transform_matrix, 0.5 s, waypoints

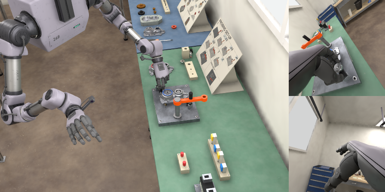R 569 -331 464, 88 -15 -44, 32 -50 80, 96, tips 15 -12 123, 26 105 124, 5 106 125, -16 106 122, -40 102 103. L 293 381 81, -1 0 -100, -83 56 1, 36, tips 15 -21 124, 23 -72 125, 5 -72 125, -11 -40 66, -27 -38 59. Base. Camera 1238 -794 1333, -51 56 -66, 78 63 -7
right matrix: 0.343 0.317 0.884 0.569 0.851 -0.503 -0.150 -0.331 0.397 0.804 -0.442 0.464; gripper: 0.096; thumb: 0.015 -0.012 0.123; index: 0.026 0.105 0.124; middle: 0.005 0.106 0.125; ring: -0.016 0.106 0.122; little: -0.040 0.102 0.103
left matrix: -0.564 -0.826 -0.011 0.293 -0.826 0.564 0.003 0.381 0.004 0.011 -1.000 0.081; gripper: 0.036; thumb: 0.015 -0.021 0.124; index: 0.023 -0.072 0.125; middle: 0.005 -0.072 0.125; ring: -0.011 -0.040 0.066; little: -0.027 -0.038 0.059
base: 0.000 0.000 0.000

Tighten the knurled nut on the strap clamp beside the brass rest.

right matrix: 0.343 0.317 0.884 0.569 0.851 -0.503 -0.150 -0.331 0.398 0.804 -0.442 0.464
left matrix: 0.273 -0.962 -0.001 0.293 -0.962 -0.273 0.003 0.380 -0.003 0.000 -1.000 0.081
